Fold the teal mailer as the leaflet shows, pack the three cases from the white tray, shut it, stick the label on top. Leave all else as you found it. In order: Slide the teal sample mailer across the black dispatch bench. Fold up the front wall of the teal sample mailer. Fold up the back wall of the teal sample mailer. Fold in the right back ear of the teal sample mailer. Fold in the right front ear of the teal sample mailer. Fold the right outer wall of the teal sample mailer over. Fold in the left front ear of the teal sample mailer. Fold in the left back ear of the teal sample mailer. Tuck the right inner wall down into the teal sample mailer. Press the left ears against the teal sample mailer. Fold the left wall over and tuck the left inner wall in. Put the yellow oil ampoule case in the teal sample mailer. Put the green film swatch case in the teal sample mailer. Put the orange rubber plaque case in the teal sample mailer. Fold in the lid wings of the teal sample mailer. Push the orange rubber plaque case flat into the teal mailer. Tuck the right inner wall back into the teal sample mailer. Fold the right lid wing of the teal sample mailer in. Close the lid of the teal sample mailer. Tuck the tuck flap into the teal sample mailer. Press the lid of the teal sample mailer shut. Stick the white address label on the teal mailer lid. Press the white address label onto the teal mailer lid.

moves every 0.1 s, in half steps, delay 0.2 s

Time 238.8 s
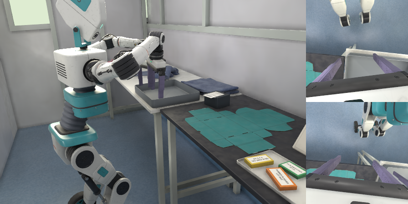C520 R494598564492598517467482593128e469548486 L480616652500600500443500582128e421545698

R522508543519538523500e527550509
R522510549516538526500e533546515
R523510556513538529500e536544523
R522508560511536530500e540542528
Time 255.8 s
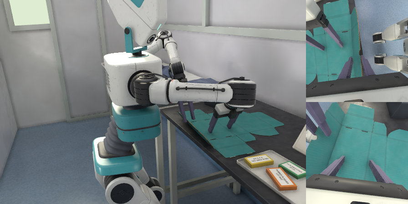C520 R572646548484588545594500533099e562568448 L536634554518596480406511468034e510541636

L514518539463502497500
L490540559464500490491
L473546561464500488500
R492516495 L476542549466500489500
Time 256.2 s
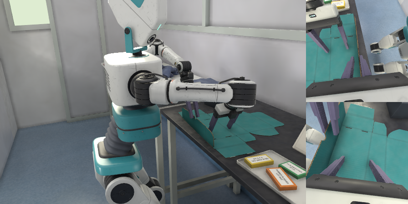C520 R572646548484588545594500533099e562568448 L542634559514587453405499470022e496555653

R492496495 L486526531480498492500
R494476496
R500474500
hold
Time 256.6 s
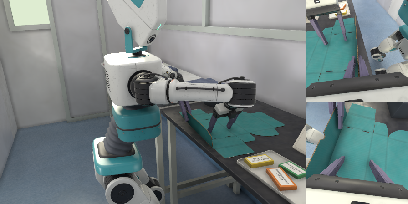C520 R571646548484588544594500534100e562568448 L537642569521573435405500470013e473569663

hold
R500498500 L500502500501500502493
hold
R500500500
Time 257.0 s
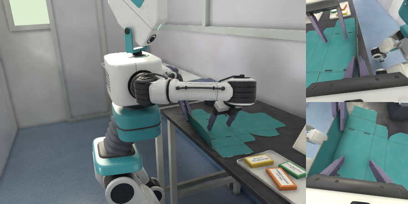C520 R570643548484588544594500534100e562566447 L537642569521573435405500470013e472569663

hold
hold
hold
hold
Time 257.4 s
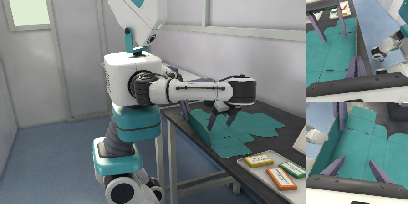C520 R570643548484588544594500534100e562566447 L537642569521573435405501470005e473568663

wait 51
L499502498498500501504
hold
L498502501501500502495
hold
hold
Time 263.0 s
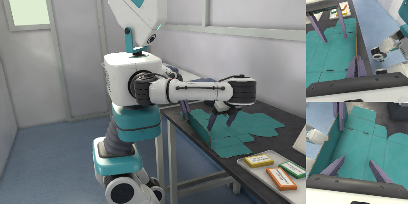C520 R570643548484588544594500534100e562566448 L537642569521573435405501470005e473569663

hold
hold
L499500498498500501500
hold
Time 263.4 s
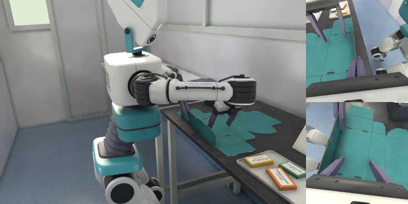C520 R570643548484588544594500534100e562566447 L537642569521574435405501470003e473568663

hold
R529488474508502510500
R559474451516506520503
R572470440517506524500 L501500497
R570470440517506524500
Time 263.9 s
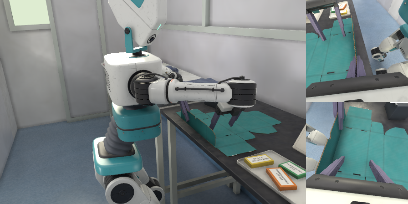C520 R575641544480586547594503533100e561567445 L537642569521573435405501470002e473568663

R570468442517506524500
R570470442517506524504
R570470442517506524500
R567470445516506522505 L500500500498500501500
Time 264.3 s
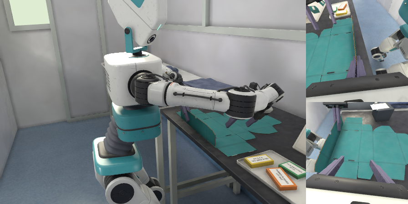C520 R588635532470576558594515530103e558573439 L537642569521573435405501470002e473568663

R552472457513508519500 L499492503491500499500
R531478474508512516509 L498484505482500496500
R512480491503514514500 L496476508474500493500
R500484504502514512503 L497472510469500490500
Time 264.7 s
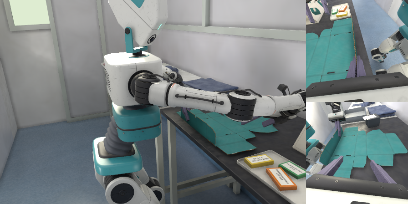C520 R603627520461560569592528528118e560577444 L537641569521570432405500470002e471569663

R489496528501512508500 L497478510474500493500
R481508552e496500495 L498486507483498495500
R476518573502502499500e504504511 L501492502491498499500
R472524587501500497500e506508521
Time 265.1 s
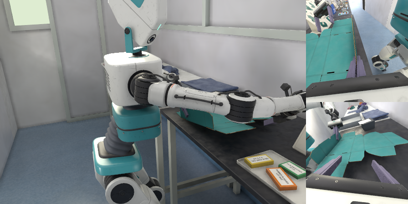C520 R602625524463556574592535520121e560577442 L536635571525556421404501471002e461573664

R471528594500500496500
R474524586502498493496
R482508556505494483500
R493490522505492473494
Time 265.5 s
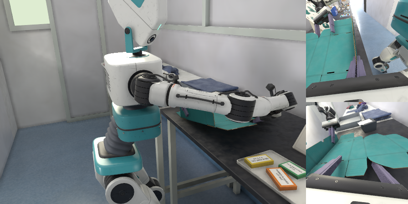C520 R596630542464557574593532520121e561579447 L537635572526554420405500469002e460573664

R500482504505492466500
R500482504505490466500
R500484504505488466497
R499484503507488466496
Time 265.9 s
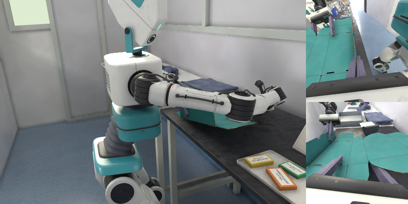C520 R594629548472561574596513525115e561578445 L537635572527554420405500469002e460573664

R494484502508490465500
R494486502508490463500
R492486503508490463500
R491486503508490465495e488490473
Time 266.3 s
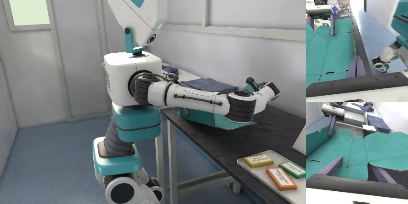C520 R593625548482562576594488532111e559576440 L537635572526554420405500469002e460573664

R487488500509488467500
R483488500511488466497
R483490500511488466500
R480488499512488468485 L501500497497502499500
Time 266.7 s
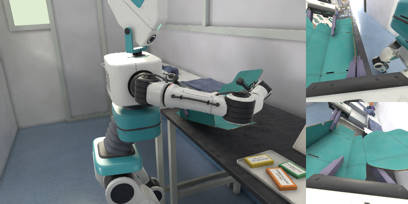C520 R592621548492560580586463536103e556575433 L536635572526554420405500469002e460573664

R464480496510486471500
R443474495511486477473
R428474490505494492500
R422482486498502505479
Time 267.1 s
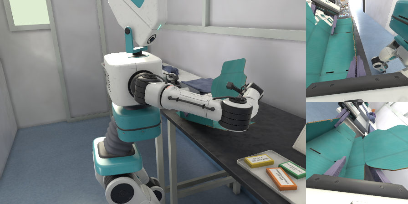C520 R586617547499554584571441538077e551576426 L536635571524554420404499471002e460573664

R429492481492504514500
R444502482490506519505e488474485 L504500500
R495500491487508524500e507482506
R542492497488508526503e526488529
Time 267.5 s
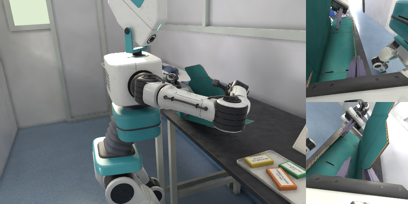C520 R571614544498555583574445538046e545573418 L536635571524554419404500471002e460573664

R559492487490508529500
R555496469490508529495
R551496458490508529500
R549498454491508529497
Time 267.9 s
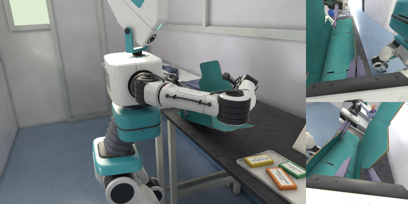C520 R578613541492561579586464537050e548570422 L536635571524554420404500471002e461573664

R549500452491508529500
R546504447491508529496
R548506440493508526500
R547510436494508524500
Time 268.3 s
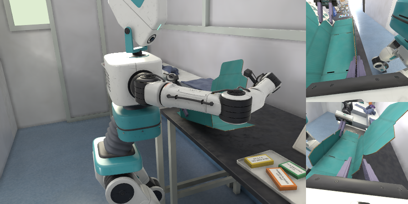C520 R589613531482563575593487533039e550570424 L536635571525554420404501471002e460573664

R530508459497506516500
R510504486
hold
hold
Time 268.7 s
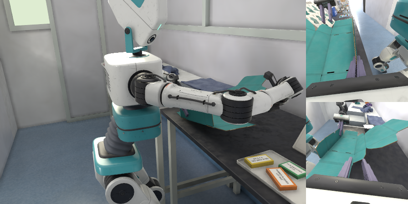C520 R597614520476562574596502529039e552571426 L537635571525554420405501470002e460573664

R518520502499500498461
R533540503
R537548501502500499500
R532542505503500497500
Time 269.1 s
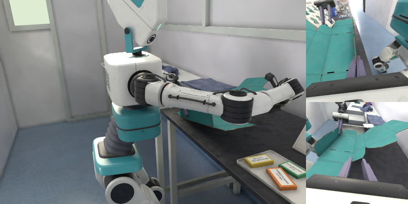C520 R599617520476563574596502529039e552571427 L536635572525554420405501470002e460573664

R502520533e510500516
R468492559e503488503
R450468548500500500500
R446456526
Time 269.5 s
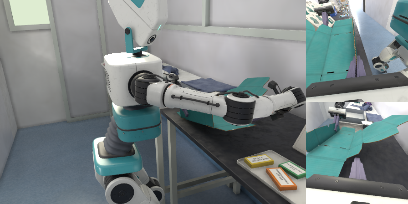C520 R602624525476562575595500530000e555575433 L537635571525554420405500470002e460573664

R448462526
R453472541
R465486555
R477500564
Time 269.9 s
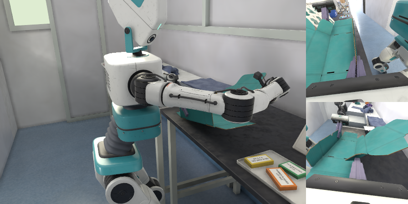C520 R592616532477562575596500530000e553571429 L536635571525553419404500470002e460573664

R489518564
R501534559
R511540547
R512536527
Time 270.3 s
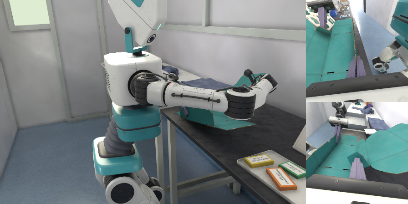C520 R586616545477562575595500530000e557571435 L537635572526554420405500470002e460573664

R498498490e497492491
R479460454497500499500
R458462432492502496500
R441486426490500497500
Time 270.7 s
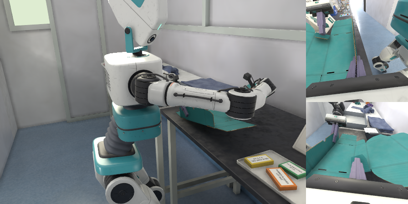C520 R587620549476562575595500530000e559573439 L537635572526554420405500470002e460573664

R436496425488498496500
R436498423486498497500
R444496416481500494500
R454496410476500494500
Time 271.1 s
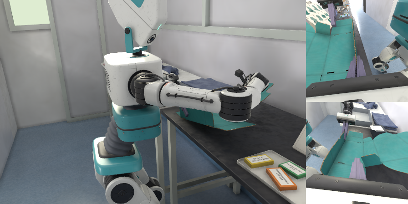C520 R574616533479568570596499530000e550568424 L536635572526554420405500470002e460573664

R459494406473498495500
R456494410475498494500
R437496434483498495500
R424502466
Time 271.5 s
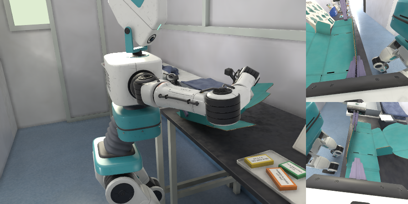C520 R564615513483580557596500529000e538564411 L536635572526554420405500470002e460573664

R449512519e498494501
R487518562
R524516566
R548510550
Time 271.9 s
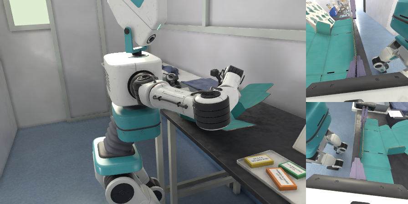C520 R552616511484583553595499530000e530564406 L536635571525554420405500470002e460573664

R550508548
R538512556
R521514563
R503514565e539494549
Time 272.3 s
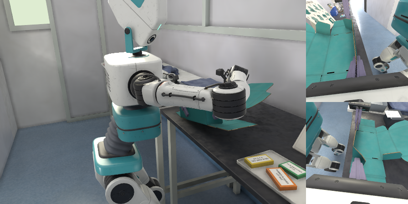C520 R560619523483583553595501530000e543562416 L537635572526554420405500469002e460573664

R480516561e530492542
R462516552
R454512536
R459504517502502499510
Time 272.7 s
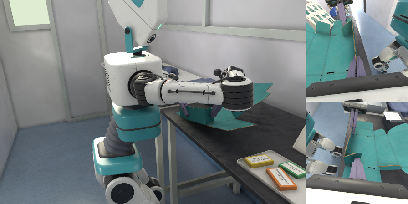C520 R559622536483583553595500530000e552561427 L536635572526554420405500470002e460573664

R507494489503500501506
R556482462503500501520
R570470440508500504500
R560462431512500504540
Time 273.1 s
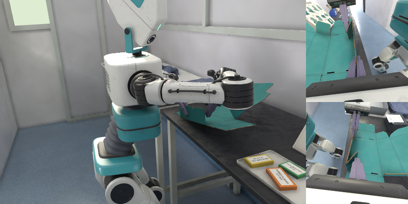C520 R557622538483583554595500530000e553561429 L536635572525554420405500470002e460573664

R563470428512500504540
R571484431508500505540e474506469
R573492433507500506525e486504484
R573492433508500504529e493506492
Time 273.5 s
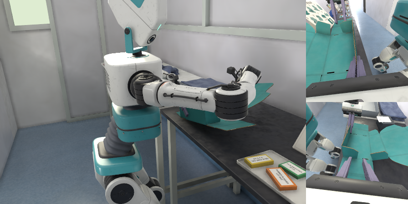C520 R571615523481578560596500529054e545564419 L536635572526554420405500470002e460573664

R573494433508500504500
R573494433508502504528
R574494434506502504500
R569492438506500504500
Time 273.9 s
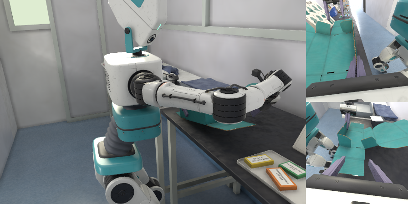C520 R588614507478573565596502530104e543566416 L536635572525554420405500470002e460573664

R542496463
R515500488
hold
hold
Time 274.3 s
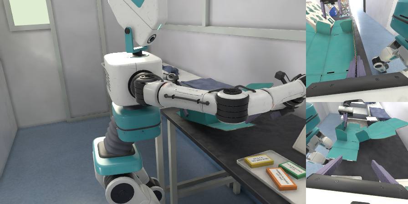C520 R599612497477569568595503530118e546567420 L536635572525554420405500470002e460573664

R503524497506500500500
R506550493513498500500
R509560490515498499500
R504554500515496499497
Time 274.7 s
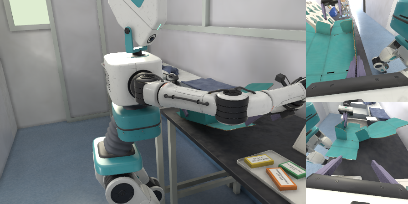C520 R599616496477568570595502530118e546568420 L536635572525554420405500470002e460573664

R491544540512494498500e506520511
R480532580508494499500e519512523
R479514582502496510500
R485500563497500520490
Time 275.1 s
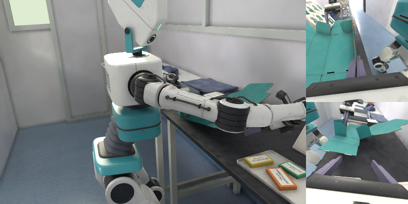C520 R600626499475561575594498533118e547574421 L536635572526554420405500470002e460573664

R492490548493502528500
R496486542489506534494
R497482537488506536500 L499500498
R497482537490506536495
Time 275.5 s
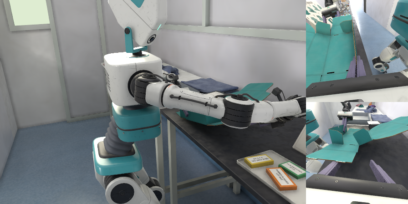C520 R596626515464557574593515534099e553576430 L537635572526554420405500469002e460573664

R499482537489506534500
R497482539489506534510
R496480540490510536500
R497478537492514535520
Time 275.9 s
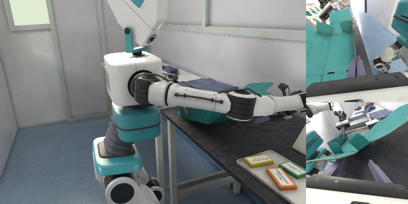C520 R596623521453553571588539528094e560576442 L537634572528553420405502468002e459573664

R496476536493514534500
R496474536493514534509
R495476538493512534500
R494480541495510532504
